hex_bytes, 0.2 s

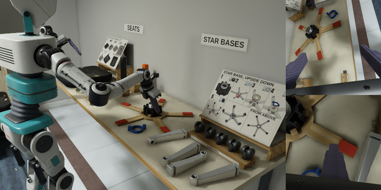R 93 568 1259, 35 90 25, 60 0 -80, 0. L -468 332 1541, 67 67 -32, -70 43 -57, 128. Base. Camera 692, 0 35 94, 100 -1 0

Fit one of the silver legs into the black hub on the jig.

77F8E681B7D67CD84EFFF800800800800800800000800800800
